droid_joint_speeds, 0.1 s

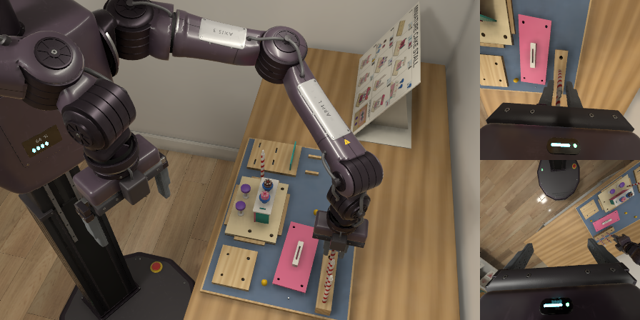R joints 162 10 -127 114 -40 57 -164, 376 -15 520, 0 0 -100, 0 100 0, 110. L joints 73 45 -94 64 -70 -4 49, 547 347 145, 0 0 -100, 86 51 0, 24. Torso joints 894. Base. Camera 783 -181 1114, -46 45 -76, 72 70 -2

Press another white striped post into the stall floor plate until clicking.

[0.00, 0.00, 0.00, 0.01, 0.00, 0.00, 0.00, 0.00, -0.10, -0.06, -0.02, -0.11, 0.11, 0.00, -0.05, 0.78, 0.000, 0.000, 0.000, 0.00]
